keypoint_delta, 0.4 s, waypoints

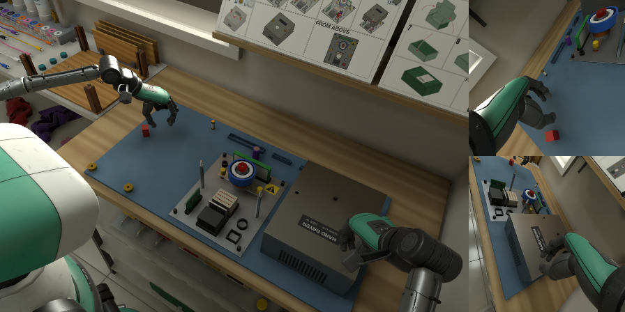R 259 642 320, 0 100 0, -17 0 99, 11, tips 15 34 125, 24 60 126, 6 60 125, -10 40 66, -21 39 59. L -193 727 776, 3 100 -6, -93 1 -36, 33, tips 15 -23 124, 23 -71 125, 6 -71 125, -10 -40 66, -21 -39 59. Base. Camera 811, 3 75 66, 100 -4 0

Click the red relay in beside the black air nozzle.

R500500500501501496499501505t500499499i500501500m500500500r500500499l500500500 L446517519484501521498502506t500500500i500500500m500500500r500500499l500500500 B500500500
